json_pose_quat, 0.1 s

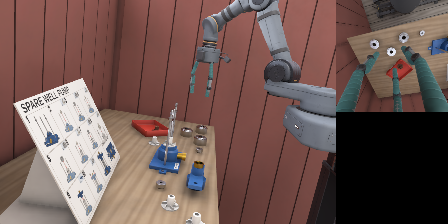R 466 -287 220, -1 1 -100, -50 87 1, 78. Base. Camera 461 1018 410, 11 -97 -23, -98 -14 13
{"arm": {"position": [0.466, -0.287, 0.220], "rotation": [0.003, 0.260, -0.966, -0.004], "gripper": 0.078}, "base": [0.000, 0.000, 0.000]}

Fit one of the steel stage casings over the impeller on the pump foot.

{"arm": {"position": [0.455, -0.332, 0.196], "rotation": [0.002, 0.259, -0.966, -0.001]}}
